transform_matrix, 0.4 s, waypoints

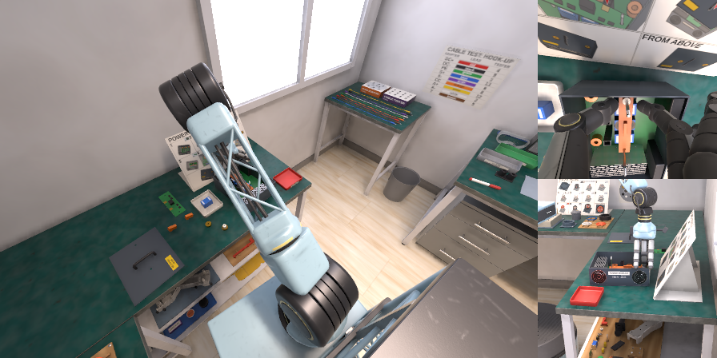R 796 -114 84, 1 -7 -100, 21 -97 8, 31, tips 0 -28 176, 30 125 157, 0 26 178, -30 122 159. Camera 7 159 861, 57 -38 -73, -55 -84 0
matrix: 0.977 0.214 0.011 0.796 0.214 -0.974 -0.075 -0.114 -0.005 0.075 -0.997 0.084; gripper: 0.031; thumb: 0.000 -0.028 0.176; index: 0.030 0.125 0.157; middle: 0.000 0.026 0.178; ring: -0.030 0.122 0.159

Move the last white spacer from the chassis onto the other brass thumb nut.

matrix: 0.975 0.221 0.013 0.795 0.222 -0.972 -0.082 -0.114 -0.006 0.083 -0.997 0.065; ring: -0.030 0.125 0.156
